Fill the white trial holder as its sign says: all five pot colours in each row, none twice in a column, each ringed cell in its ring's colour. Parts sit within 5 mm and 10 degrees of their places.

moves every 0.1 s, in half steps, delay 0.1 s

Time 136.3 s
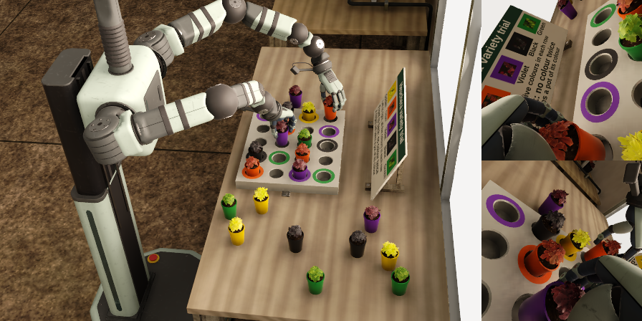C541 R507827656500600500564500576039t513514604i518565605m503565605r489560602e468742580 L550827685500600500442500581038t513486605i518435605m503435605r490441602e474746712

R496530499e503534506 L496530499
R497518497e501522501 L496516499
Re501516499
L497500497
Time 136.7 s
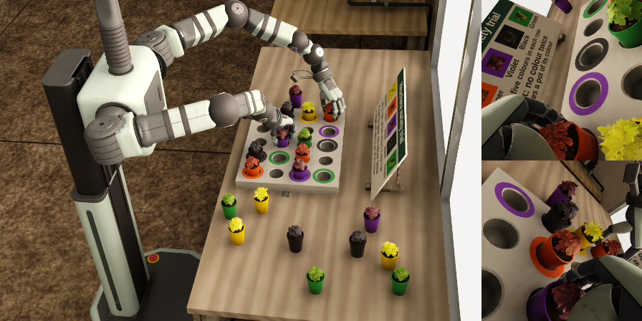C541 R507832656500600500564500577039t513514604i518565605m503565605r489560602e469746580 L550832685500600500442500581038t513486605i518435605m503435605r490441602e475748711

hold
hold
R497502497t500507500i500497500m500497500 L499498499t500493499i499505500m501502500
R497504497t500502500i500499500m500499500 Lt500498500i500502500m500501500
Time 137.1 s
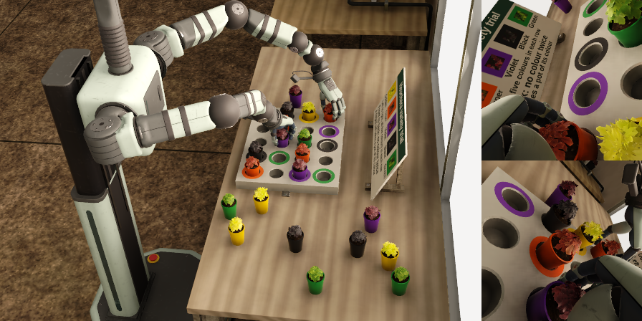C541 R507832656500600500564500577039t513514604i518565605m503565605r489560602e469747580 L550832685500600500442500581039t513486605i518434605m503435605r490441602e475749711

Rt500499500i500501500m500501500 L496500499t500501500i500499500m499500500
Rr500501500 Lm500499500r500499500
Rt500499500i500501500m500501500r500502500 Lt500501500i500499500r500498500
R497498500t500499500i500501500m500501500 L497496500i500499500m500499500
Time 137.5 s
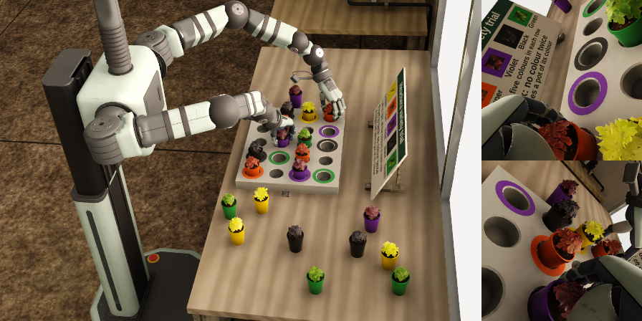C541 R507833656500600500564500577041t513513604i518567605m503567605r489561602e469747580 L550832685500600500442500581041t512488605i518433605m503434605r489440602e475749711

R497494500t500497500i500503500m500503500r500504500 L497492497t500503500i500497500m500497500r500496500
R497486500t500493500i500506500m500506500r500509500 L497488497t500507500i500494500m500494500r500491500
R497472497t500492500i500507500m500507500r500512500 L497476497t500509500i500491500m500491500r500487500
R499456496r500510500 L496460496t500510500i500491500m500491500r500486500
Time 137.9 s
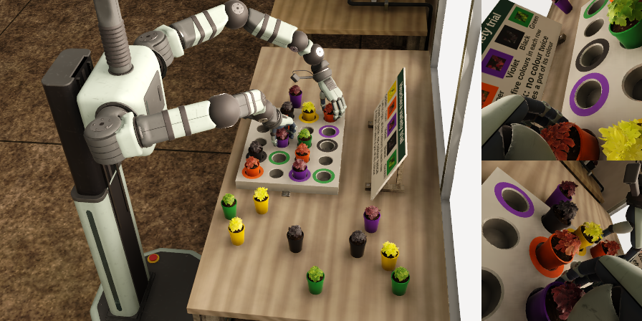C541 R507830656500600500564500577053t513507605i518573606m503572605r489570602e469745580 L550830685500600500442500581054t512494605i518427605m503428606r489431602e475747711

R501434484500504500500 L488440480500504500500t500506500i500495500
R507416467500508500500 L477430461500508500500
R516416440500514500500 L465434436500512500500e487462507
R524428418500520500500 L458448417500516500500e493472502
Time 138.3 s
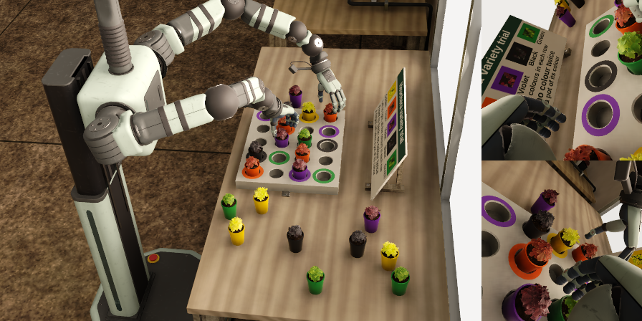C541 R509815650500600500568500573058t513504605i518575605m503574605r489575602e468734573 L546818678500600500446500584065t512500605i518422605m503422606r489422602e472739714

R530448401500524500500 L452464406500520500500e499480496
R531464393500524500500 L450476402500522500500
R532480389500526500500e493488427 L449486400500520500500
R534488391500526500500e492496431 L450490399500520500500
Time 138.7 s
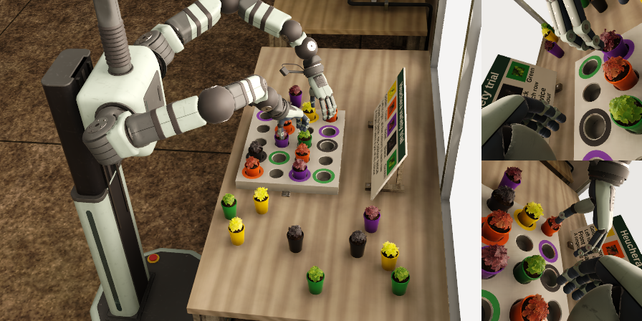C541 R516807628501600500580499560058t513504605i518575605m503574605r489575602e467727557 L536812658500600500459500591065t512500605i518422605m503422606r489421602e472735712

R532494389499526501500e490500435 L449496400500520500500
R534496388500528500500 L449498400500522500500
R534498388500528500500 L449498400500522500500
R532500386500528500500 L447498399500520500500
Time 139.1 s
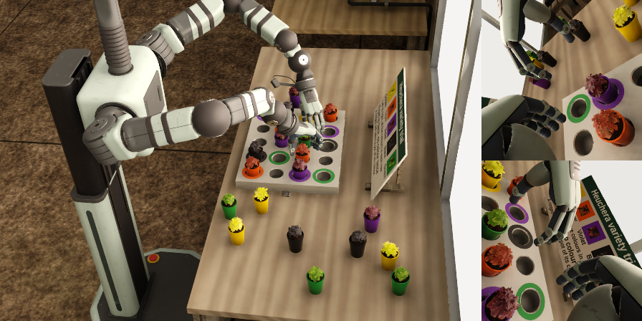C541 R524806606500600500590500543058t513504605i518575605m503574605r489575602e464727544 L526812637500600501473500596065t512500605i518422605m503422606r489421602e476732705

R532498386500526500500 L449498398500520500500
R532498389499526499500 L449500400500520500500
R532498389499526499500 L449500400500520500500e526504439
R532498389500528500500 L449498400499520501500
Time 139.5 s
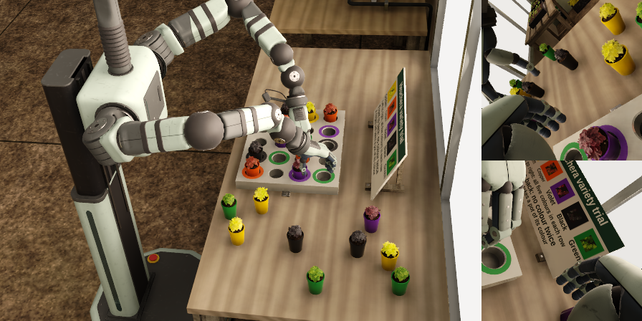C541 R531806582500600500597500525058t513504605i518575605m503574605r489575602e460727534 L516812616500600501487499599065t512500605i518422605m503422606r489421602e481731693

R532498389500528500500e488516466 L449498400499522501500
R532496389500526500500e491516472 L449498400500520500500
R532498389500526500500e495516479 L449498400500520500500
R534498391499528499500e498516487 L449498400499520499500
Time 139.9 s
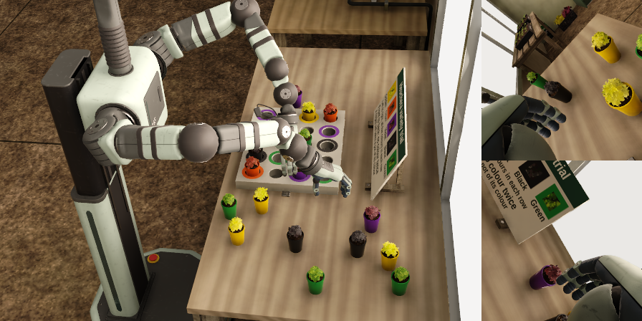C541 R539806559500600500600500505058t513504605i518575605m503574605r489575602e457729527 L506812595500600501502499600065t512500605i518422605m503422606r489421602e485731678

R534500391499528499500e501522490 L449500403499520499500
R532500392500526500500 L449500403500520500500
R532502392500526500500 L449500403500520500500
R531508393500526500500 L450500405500520500500
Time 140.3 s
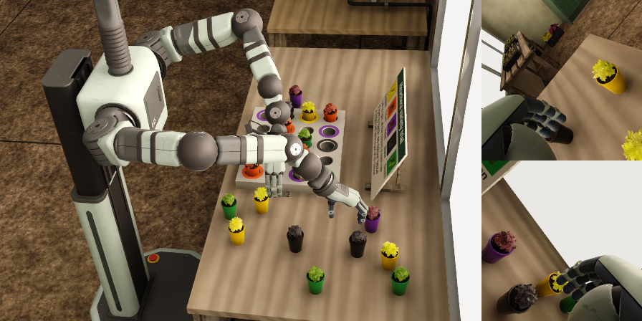C541 R547806536500600501599500486058t513504605i518575605m503574605r489575602e458733525 L496812574500600501517499599065t512500605i518422605m503422606r489421602e485732659

R527516406499524499500 L456502416499518499500
R523522425499520499500 L464504431497516500500
R515526453497512500500 L474506452499512501500
R507522479497506500500 L483506472500506500500
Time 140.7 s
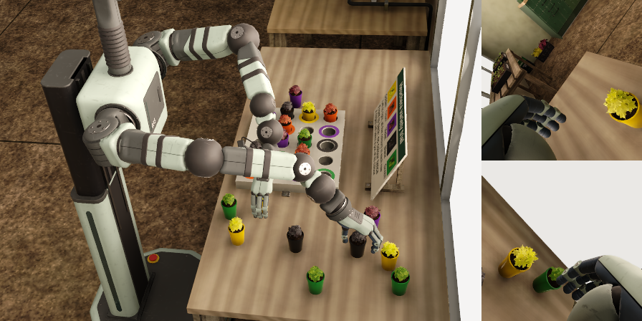C541 R552811519500600500596500472058t513504605i518575605m503574605r489575602e461741529 L489813559500600500528500596065t512500605i518422605m503422606r489421602e483735644

R500514494 L490504487
hold
hold
hold
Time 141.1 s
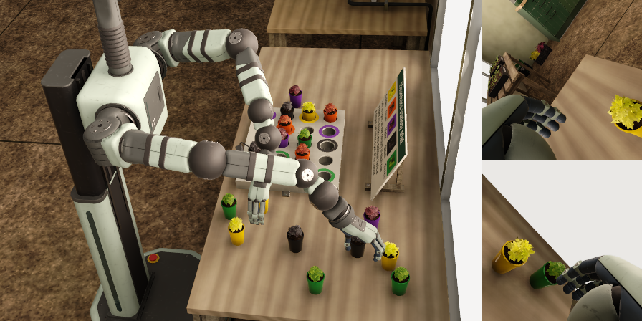C541 R553813518500600499596500471058t513504605i518575605m503574605r489575602e462742529 L487814557500600500529500596065t512500605i518422605m503422606r489421602e482735642

hold
hold
R496498504 L499498504
R496498507 L499498507
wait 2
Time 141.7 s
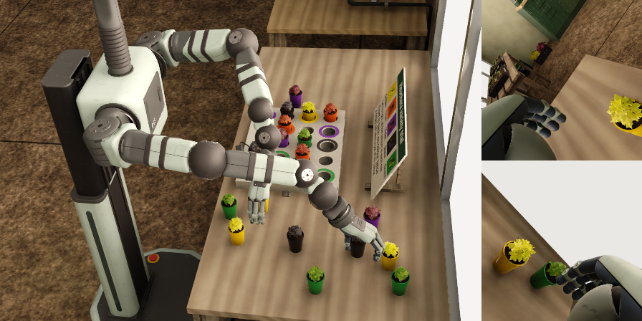C541 R553813519500600500596500471058t513504605i518575605m503574605r489575602e462742529 L488814557500600500529500596065t512500605i518422605m503422606r489421602e482735643

hold
hold
B504500500
B514499500
B526497500
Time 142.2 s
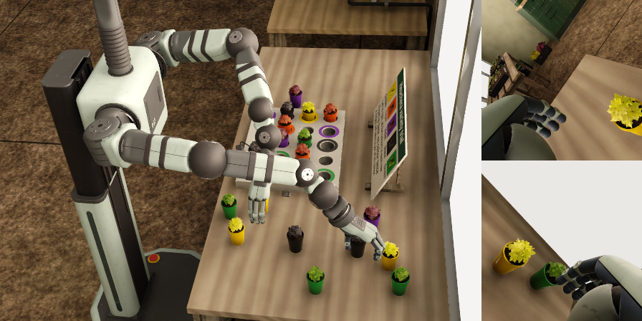C541 R554812518500600499596499471058t513504605i518575605m503574605r489575602e464742529 L489813557500600500529500596065t512500605i518422605m503422606r489421602e484735642

L507504501 B535496500
R506506500501500501500 B540496500
L501500501500502500500 B540496499
B534496499
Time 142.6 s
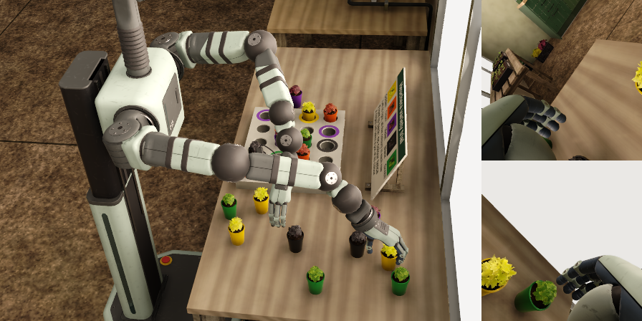C541 R571814514500600500596500471058t513504605i518575605m503574605r489575602e479743525 L506815552500600501529500596065t512500605i518422605m503422606r489421602e499735638

L490494504 B524497500
B512499500
hold
hold
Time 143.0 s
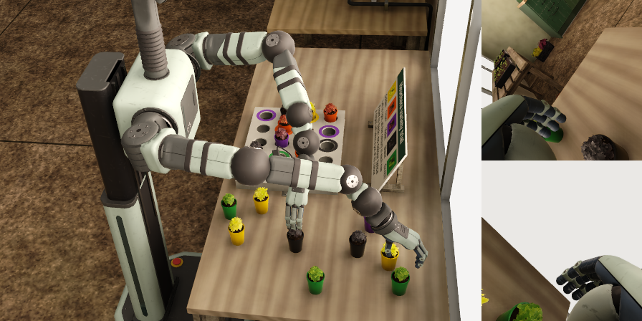C541 R576813512500600500596500471058t513504605i518575605m503574605r489575602e485742522 L511814551500600500530500595065t512500605i518422605m503422606r489421602e506735636

hold
hold
hold
hold
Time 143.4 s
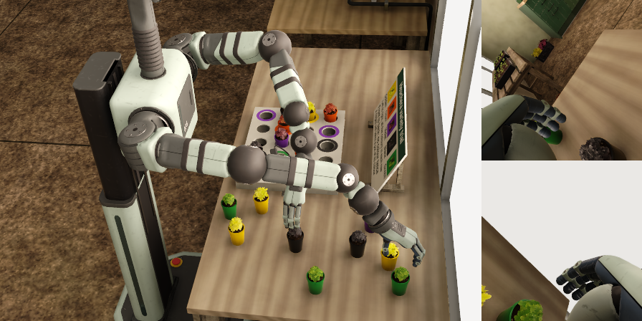C541 R576813512500600500596500471058t513504605i518575605m503574605r489575602e485743523 L511814551500600500530500595065t512500605i518422605m503422606r489421602e505735636

hold
hold
hold
hold
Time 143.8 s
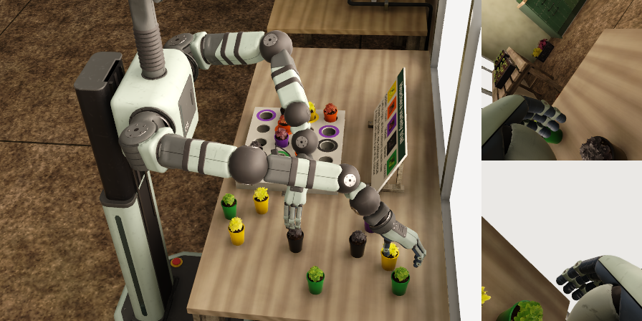C541 R576813512500600500596500471058t513504605i518575605m503574605r489575602e485742523 L511814551500600500530500595065t512500605i518422605m503422606r489421602e506735636

R499530496t500497500i500502500m500503500r500502500 L500530497
R498560490t500496500i500504500m500504500r500504500 L498560493
R497576492r500503500 L497576492
R497570497 L499570496
